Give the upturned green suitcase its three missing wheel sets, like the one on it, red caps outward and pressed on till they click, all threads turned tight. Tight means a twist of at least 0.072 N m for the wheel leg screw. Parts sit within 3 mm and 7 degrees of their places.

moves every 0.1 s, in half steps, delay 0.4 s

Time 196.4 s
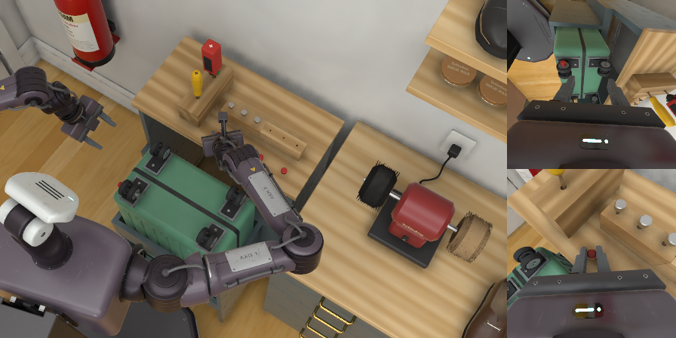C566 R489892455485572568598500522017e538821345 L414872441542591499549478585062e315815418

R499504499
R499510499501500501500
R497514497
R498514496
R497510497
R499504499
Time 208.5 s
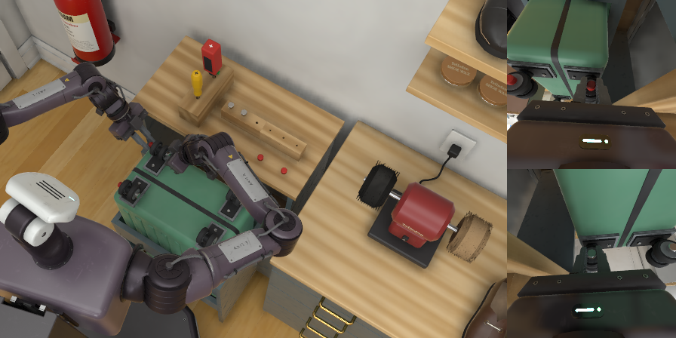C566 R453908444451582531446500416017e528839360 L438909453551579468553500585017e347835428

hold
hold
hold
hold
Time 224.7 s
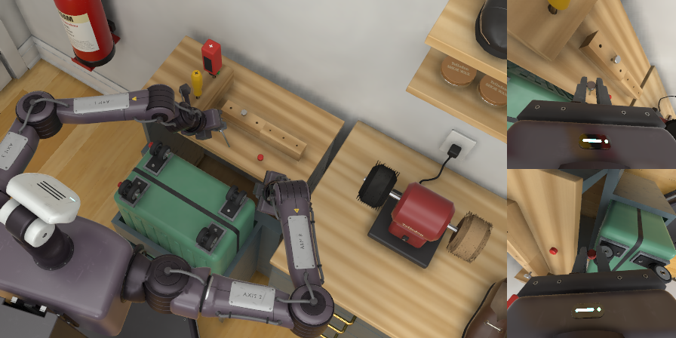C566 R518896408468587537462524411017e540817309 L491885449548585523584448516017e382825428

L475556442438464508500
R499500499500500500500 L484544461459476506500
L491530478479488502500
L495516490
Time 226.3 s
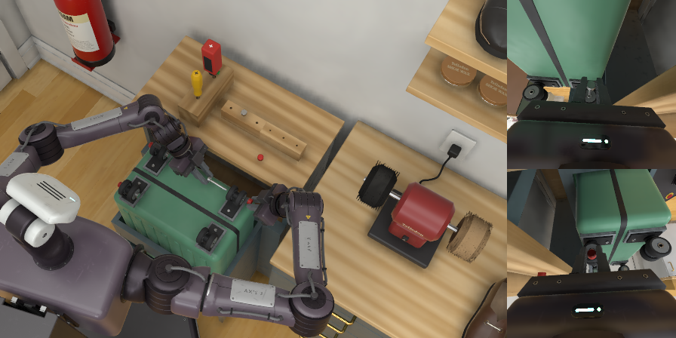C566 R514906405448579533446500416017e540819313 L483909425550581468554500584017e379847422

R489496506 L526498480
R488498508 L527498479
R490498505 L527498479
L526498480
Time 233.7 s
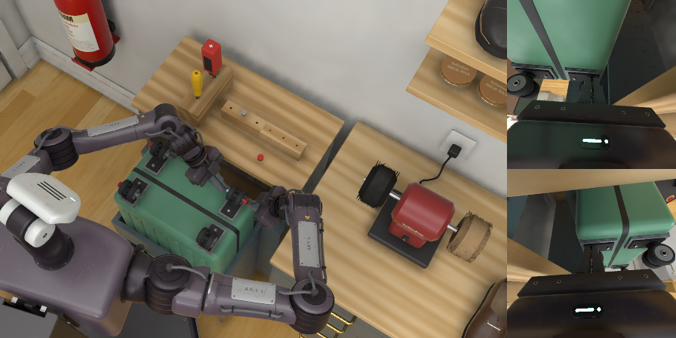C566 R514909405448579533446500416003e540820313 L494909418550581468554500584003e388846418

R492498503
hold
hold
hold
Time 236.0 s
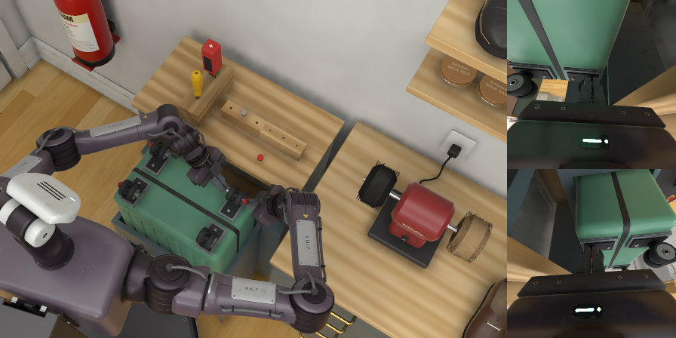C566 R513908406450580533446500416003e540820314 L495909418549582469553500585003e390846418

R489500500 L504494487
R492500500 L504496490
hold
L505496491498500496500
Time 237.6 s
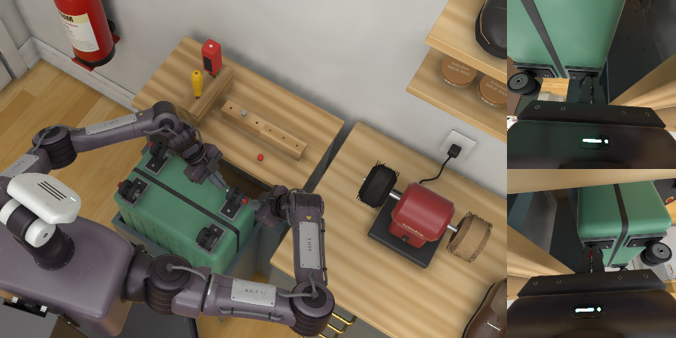C566 R517904404450580534449504414003e540818311 L492905420551581470556496583003e385845420

R502464554544446432500 L530454568582552488500
R501466555542446427500 L529454570585554493500
R501470555536446425500 L527452568586554498500
R501472555530448419500 L528450567586552503500
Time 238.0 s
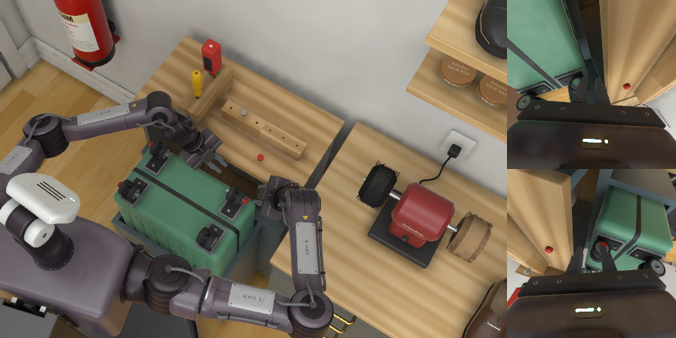C566 R519895412469584545485542411034e539816308 L495895433554584492574457551029e384835425

R501478555526450418500 L529450570588548510500
R501484552520452418500 L527450568587546515500e531436493
R501490550516456417500 L525452564583542519500
R501496544512462422500 L522460558576536521500
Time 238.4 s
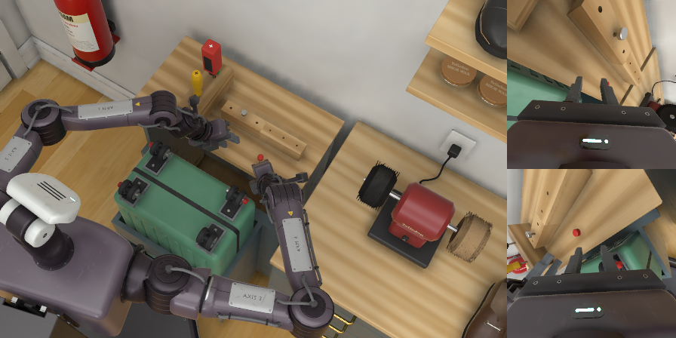C566 R520889424495580560549555432034e540817310 L501885449558578523581444483034e386823426

R499506534507472442500 L517476543557526517500
R500514521504482460500 L510490528539516511500
R499512510503492479500e501506517 L502500513522508506500
R496508502e500500511 L497506503
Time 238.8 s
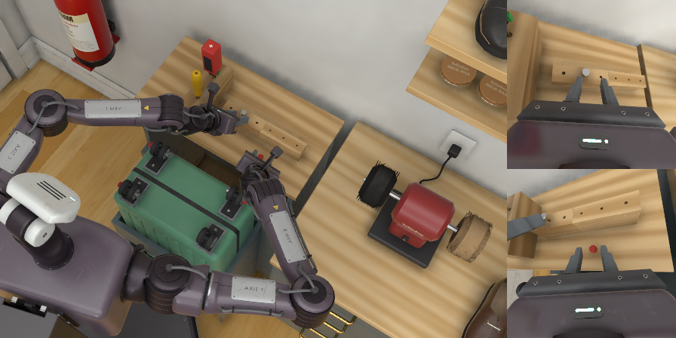C566 R521886436518567572591517462034e541820318 L508875463560564549572483433034e393810424

R497502500
hold
hold
hold
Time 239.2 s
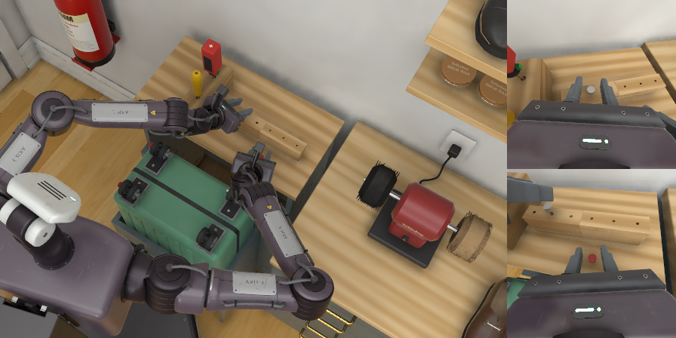C566 R521889439524562575595500470034e541822321 L510875467560558555567501426034e395809422

R497504497500498500500 L497506497
R497512497 L498514496
R499520499 L498520496
R499524499 L497522497
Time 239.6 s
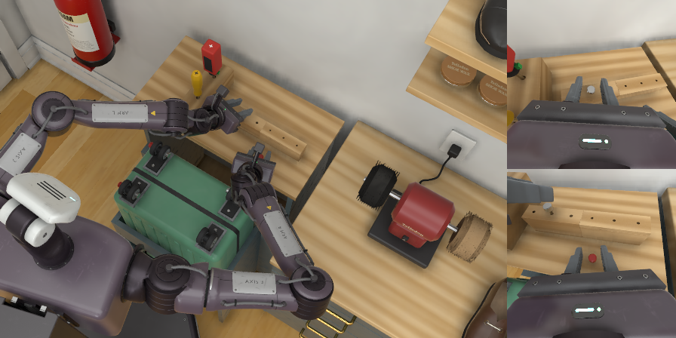C566 R521890439524562575595500470034e541822321 L509875467560558555567500426034e395809422

R497518497 L496516499
R497506497500500500466 L497508497499498499466
hold
L496498496501500499500
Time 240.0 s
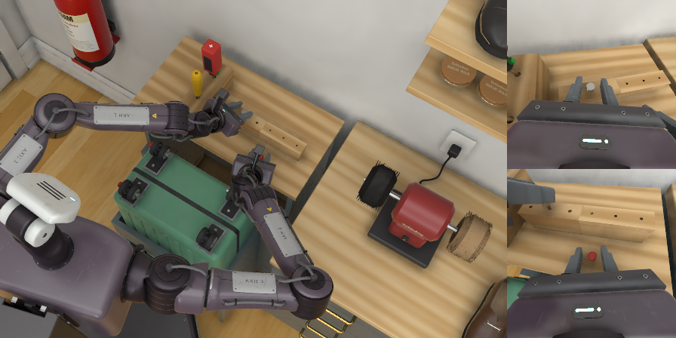C566 R521894439523562575596500470034e541823322 L510880467560558555567500426034e396811422

hold
hold
L497496500500500500500
hold
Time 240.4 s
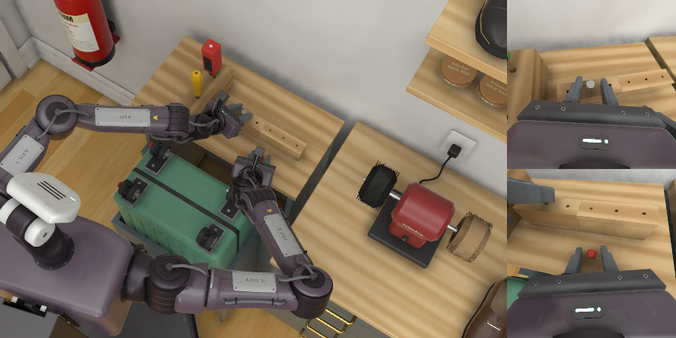C566 R521895438523562575596500470034e541823322 L510881467560557555568500426028e396812422

hold
hold
R497490497 L497488500
R497482494500502503500 L497478500
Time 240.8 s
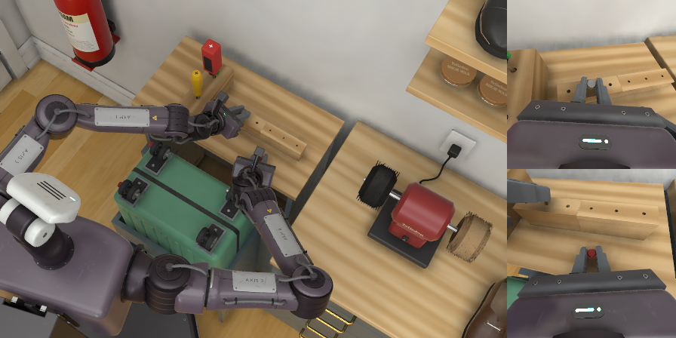C566 R521895438523562575595500470017e541823322 L510881467560557555568500426017e396812422

R491476481499508516500 L497460497
R483476463497516533500 L496444496
R472488436493526556500 L494436492496498499500
R464500415489536574500 L489442485490496496500
R459508406485544581500 L476458467476490491500
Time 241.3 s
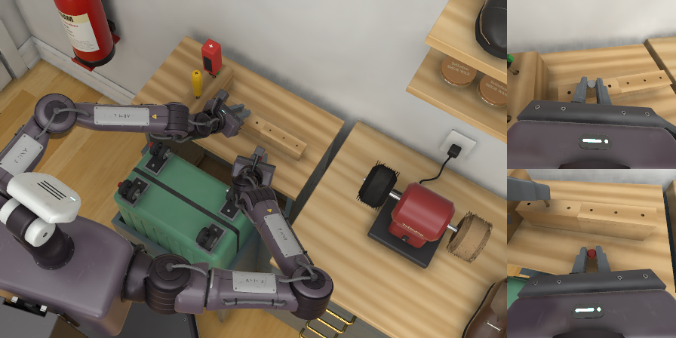C566 R521893438522562575595503469017e541822320 L510878467560557555568500426017e395810422

R457514401480548584500 L462476446458482486500e467494516
R455514401475550583500 L449500429443474483500
R455512399470550581500 L441516413431466483500
R455512399464552578500 L436530407427462485500
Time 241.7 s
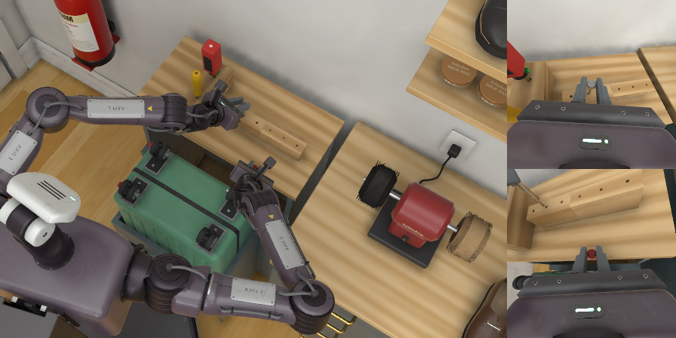C566 R515891423507573567575540448017e539817307 L508865465560559553570494428017e391804424

R455510399461554575500e475486447 L435538405426460486500
R455510399455554573500 L436544404425458491500
R458510404455552567500 L436550404426458495500
R465516417457544556500 L436558404428456499500e459564503
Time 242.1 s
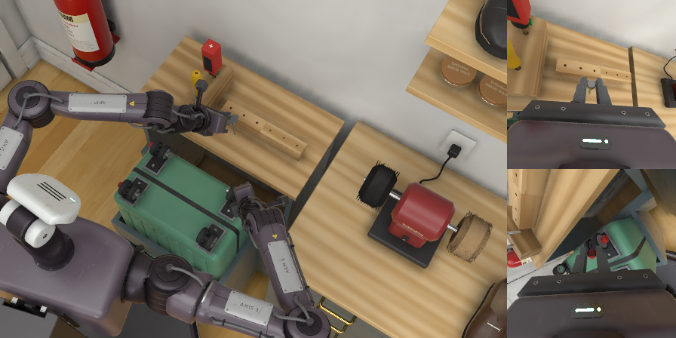C566 R505894401482582554516556419017e534811293 L497866448559572537579457456017e380810429

R472518436465532541500 L436564404428454502500
R481518461477518525500 L435572402428454507500
R491516481489508512500 L435578402428454510500
L436582407431456513500
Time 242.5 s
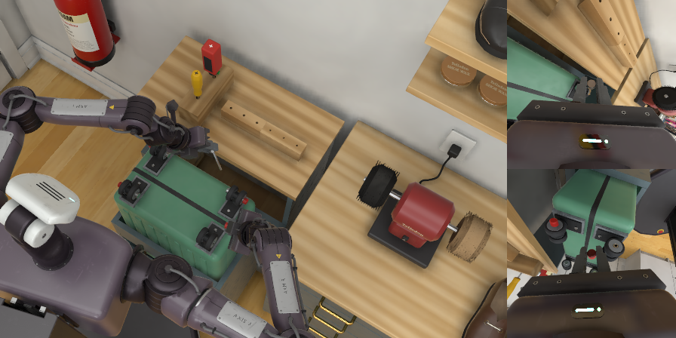C566 R496897380457581539459521411017e529808283 L483876428556582512581442512017e370824431

R497502497 L441582413437458515500
L453574430451468515500
L470558450468480511500
L482538475483490506500
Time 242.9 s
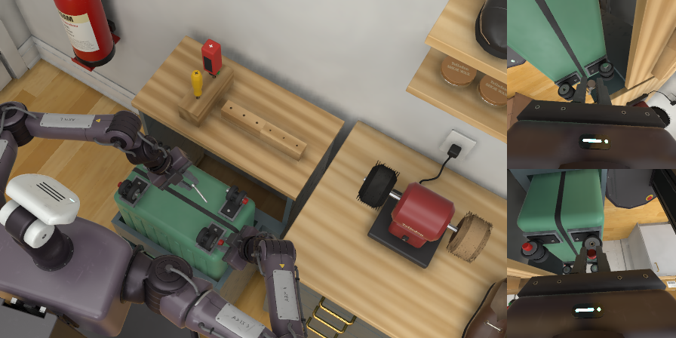C566 R493900373448579533446500416017e529808283 L470892407552584486569468565017e359841427

L493520490493496502500
hold
hold
L497498500
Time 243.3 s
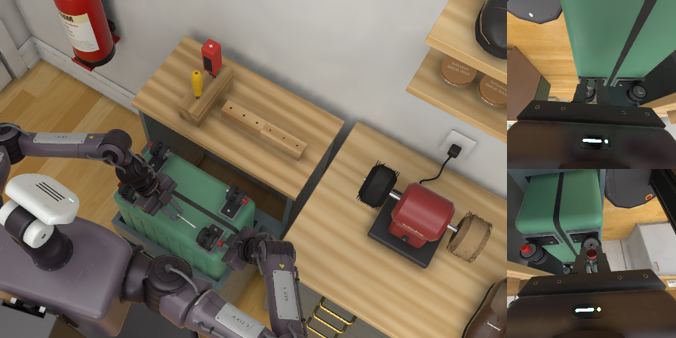C566 R493901372448579533446500416017e529808283 L461907394548582470555499584017e354852423

hold
hold
hold
R499500499
hold
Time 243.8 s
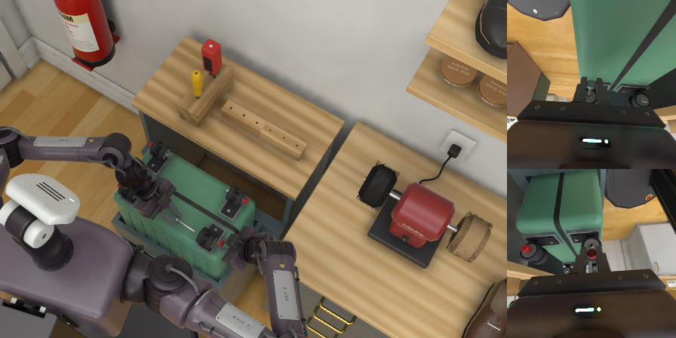C566 R493901373448579533446500416017e529808283 L461908393548582469554500584017e353852422

hold
R499498499
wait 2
R499510499 L504498496500498500500
R499524499 L507498493500496500500
R499532501 L508498491
R496532502 L511498491500498497500
R493520502 L511498491
R490506502 L511498488500498500500
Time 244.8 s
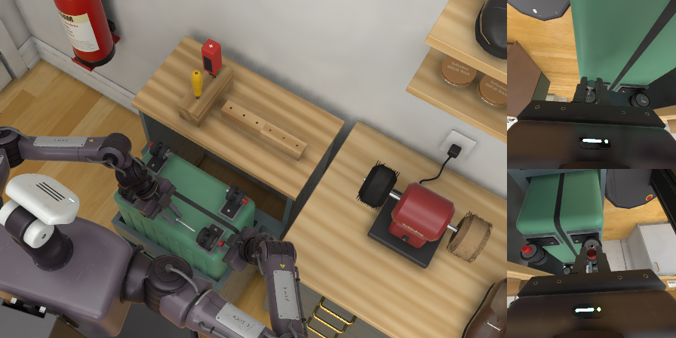C566 R493903372448579533446500416017e530808285 L461908393549582469553500585017e354853422

R492500503 L516498485
R492498503 L523498483
R489498506 L528500482e534496501
R486498506 L529498480
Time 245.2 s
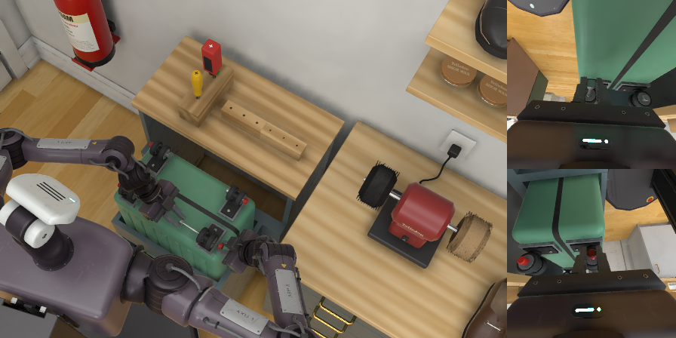C566 R493908373448579533446500416017e532809288 L464908391550581470552500586017e357853422

R489498503 L527498479
L526498480
L521498484
L515498487
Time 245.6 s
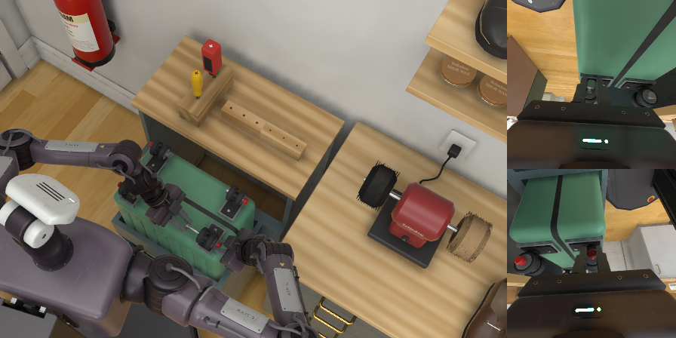C566 R491908374448579533447500416017e532810289 L470908387550582470552500586017e363853422

L507498493
hold
hold
hold
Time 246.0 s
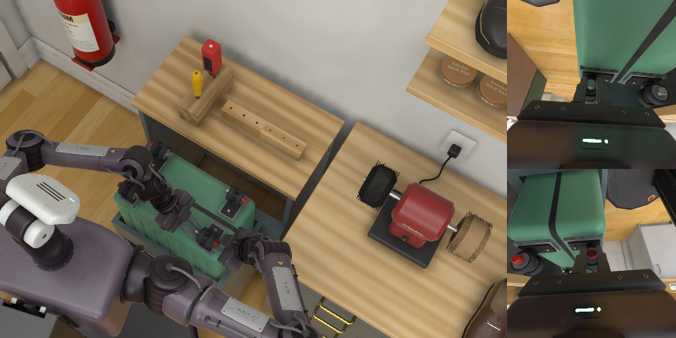C566 R490908375448579533446500416017e532810290 L476908384550582470551500586017e369854421

R497498500500500500510 L501498496500500500510
R497498500500500500509 L501498496500500500509
hold
hold
hold
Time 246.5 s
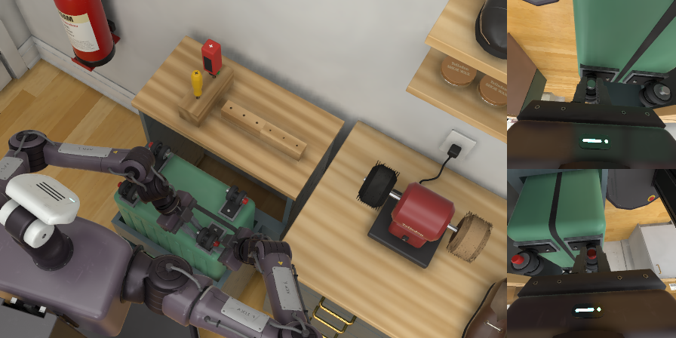C566 R490908375448579533446500416017e532810290 L476908384549582471551500586017e369854421

hold
R505500494 L496498502
R514500488 L486498506
R515498487 L481500509
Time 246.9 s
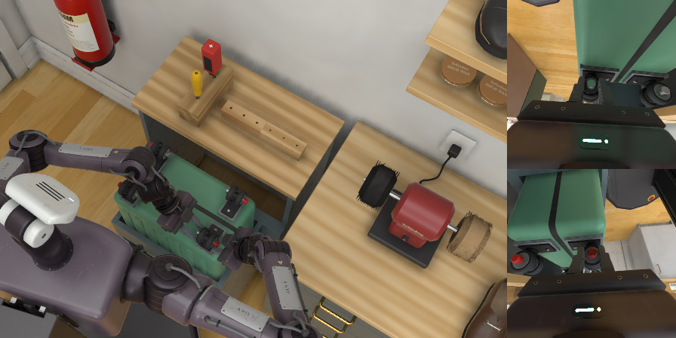C566 R490908375448579533446500416026e533810290 L476908384549582471551500586026e370854421

R507498493
L494498500
L497498500
R500498497499500499481 L497498500500500500481
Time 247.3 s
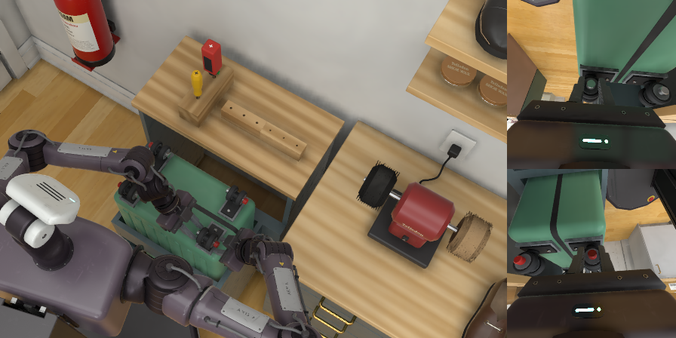C566 R492908373448579533446500416026e532809288 L474908385549582471551500586026e367854421

hold
hold
hold
R497500500
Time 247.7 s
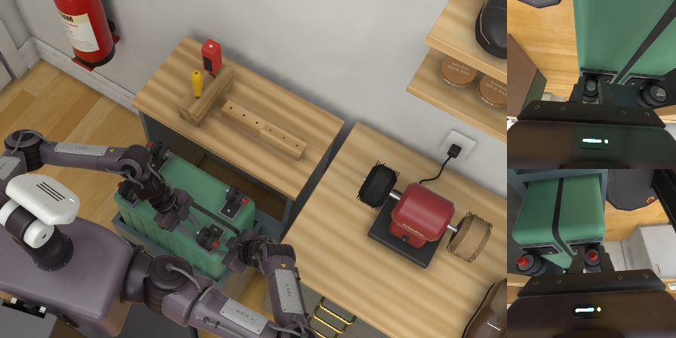C566 R493908373448579533446500416026e532809288 L474908385549582470551500586026e367854421

hold
hold
hold
hold
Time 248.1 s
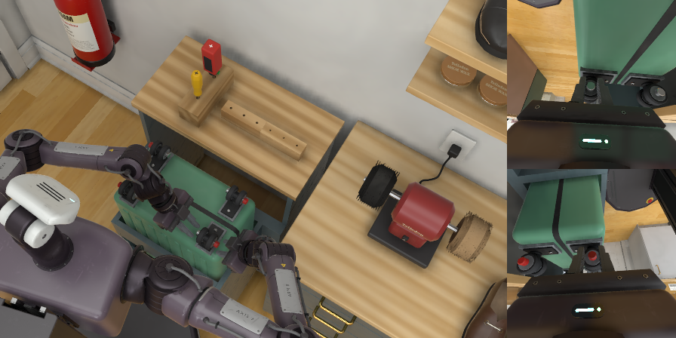C566 R493908373448579532446500416026e532809288 L473908385549582470551500586007e367854421

hold
hold
R493498502 L504498496
R487496505 L510498493
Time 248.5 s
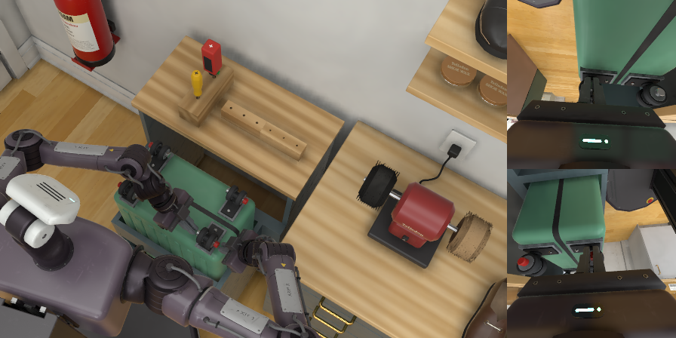C566 R493908373448579532446500416004e532809288 L473908385549582470551500586004e367854421

R490496505 L507498493
R490496505501500501500
hold
L505496491498502496500
hold
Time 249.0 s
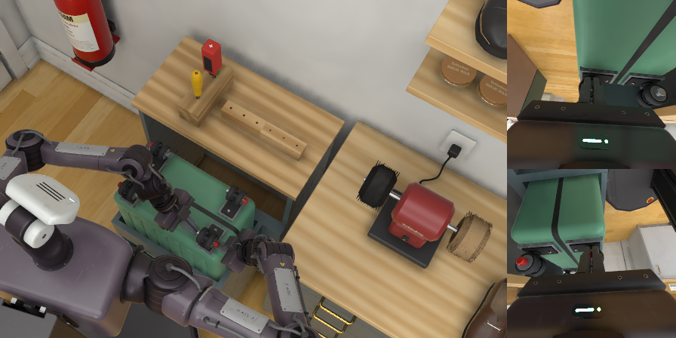C566 R492908373449580532446500416004e532809289 L474908385549582471551500586004e368853421

hold
R490498502
hold
hold
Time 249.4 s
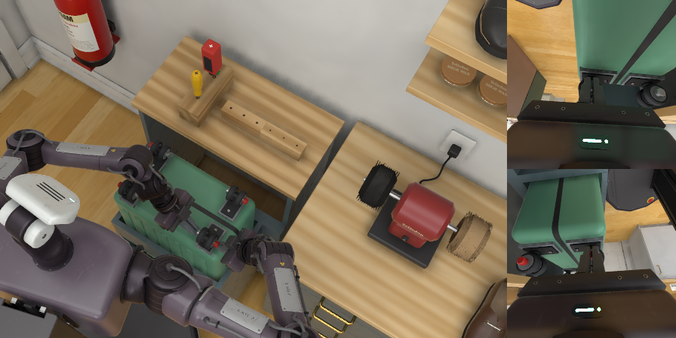C566 R492908374449580533446500416004e532809289 L474908385549582471552500586004e368854421

hold
R485498505 L511496488
R482496508 L515494487
R478494509 L519492482
R476494511 L522492479
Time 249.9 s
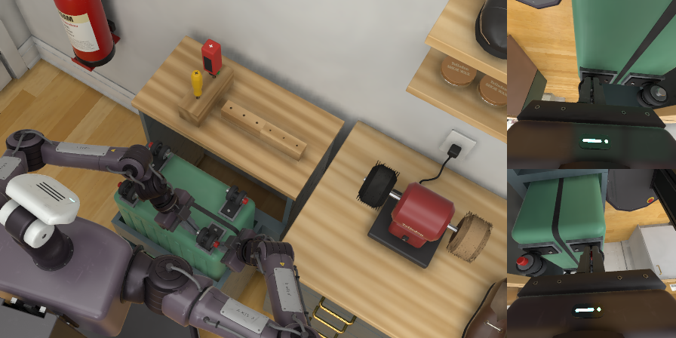C566 R492908374449580532446500416004e532809289 L474908385549582471552500586004e368854421

R474494511
R475496510
R483496506 L513492482
R490498502 L507492487
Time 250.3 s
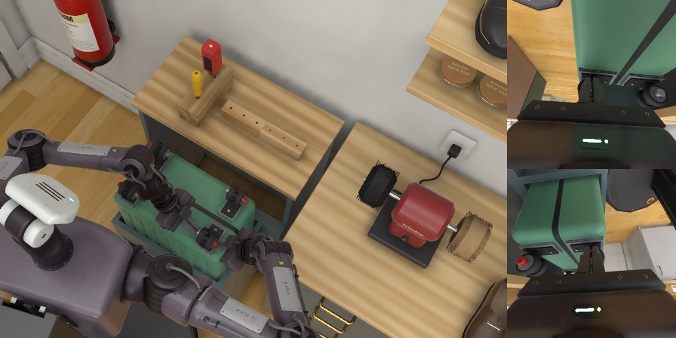C566 R492908374450581532445499416004e532809289 L474909385547583472551500586004e369853421

L507494490
R492500500
L505496491
hold
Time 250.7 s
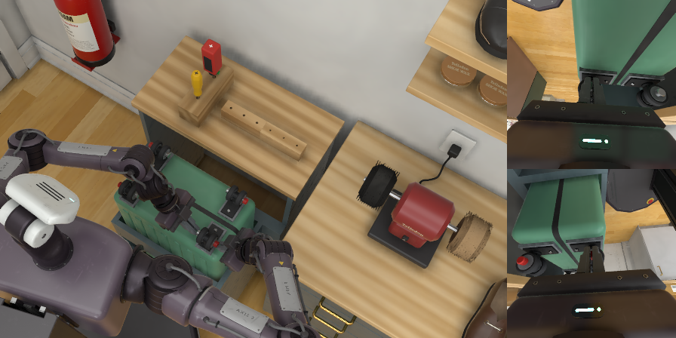C566 R492908374449580532446500416004e532809289 L474908385548583471552500586004e368853421

R493496502
R499494499 L500494494
R505490494 L493488499
R519478485e488494475 L481476509
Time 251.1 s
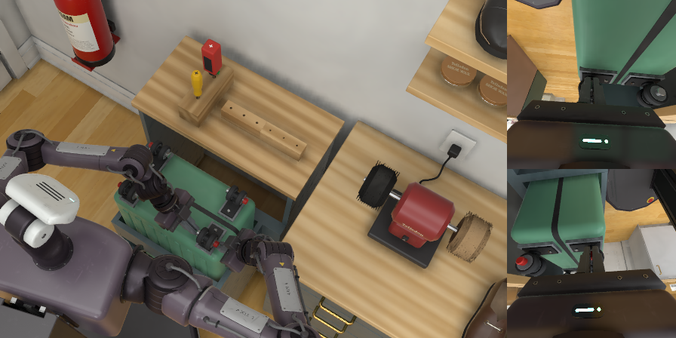C566 R492908374449580533446500416004e532809289 L474908385549582471552500586004e368854421

R527462479500500500540e479492464 L470460518500500500540
R527438479500500500540 L465438517500500500540
R525420482500500500540 L470420515500500500540
R521410484500500500540 L475410512500500500540
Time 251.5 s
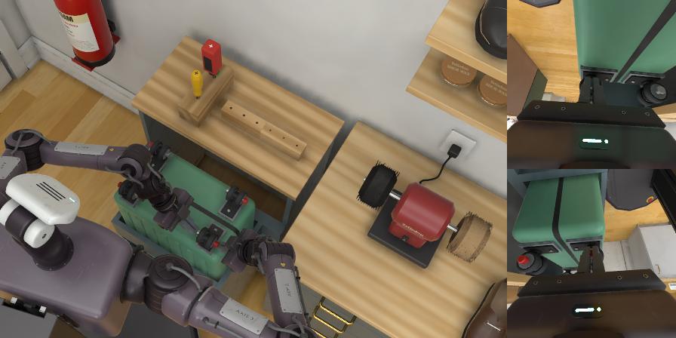C566 R495906372448579533446500416004e530808286 L473906386550582470552500586004e366853422

R518406486 L479406511500500500540e495440526
R515422489 L482422508500500500531e493432526
R510444493 L487444505e495438520
R504468496 L493468502e498460511
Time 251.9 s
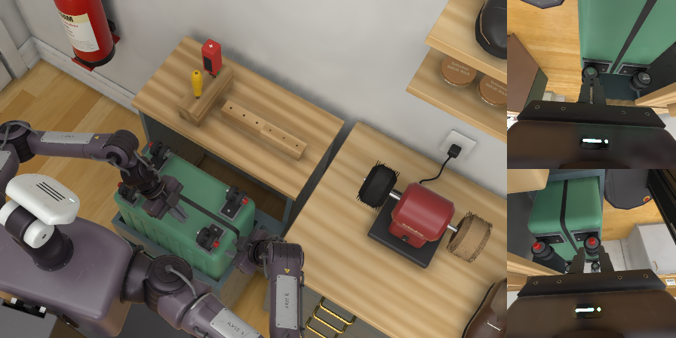C566 R500890368449579533446500416039e523804276 L466889390550581470552500586019e361846425

Le497476506
R499496499 L499496499
hold
hold
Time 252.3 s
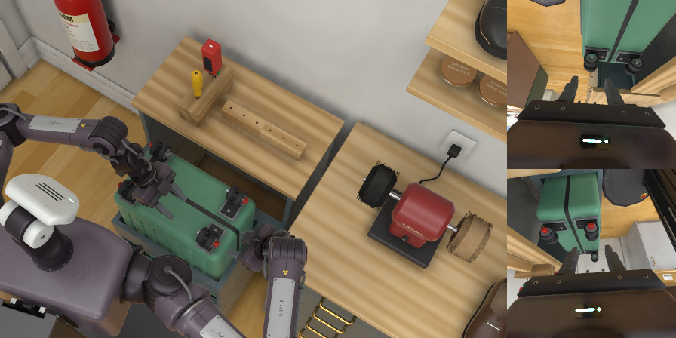C566 R503877366449579533446500416050e519803272 L464877391550582471551500586050e360833430

hold
hold
hold
hold
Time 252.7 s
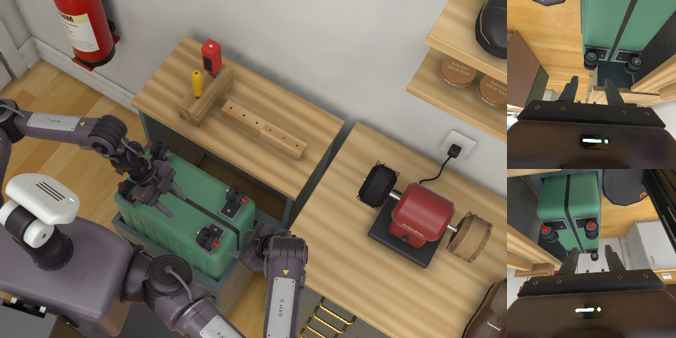C566 R503877366448579533446500416050e519803272 L464876391550582470551500586050e359832430

hold
hold
hold
hold
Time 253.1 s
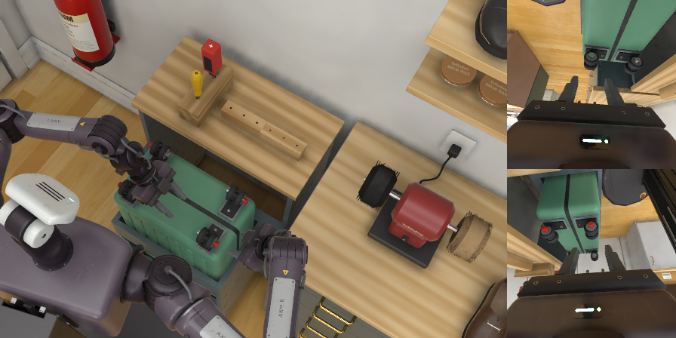C566 R503877366448579533446500416050e519803272 L464876391550582470552500586050e359832430

hold
hold
hold
hold
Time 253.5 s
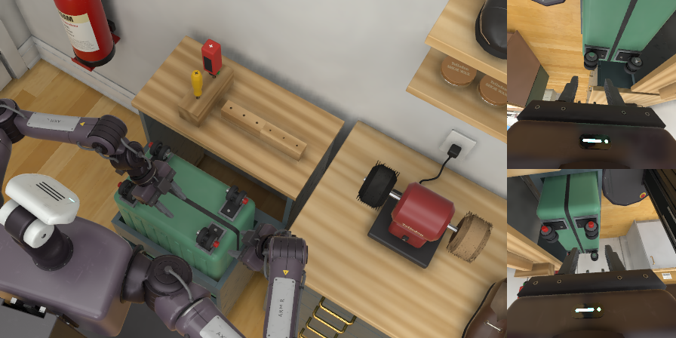C566 R503877366448579533446500416050e519803272 L464876391550582470552500586050e359832430

done
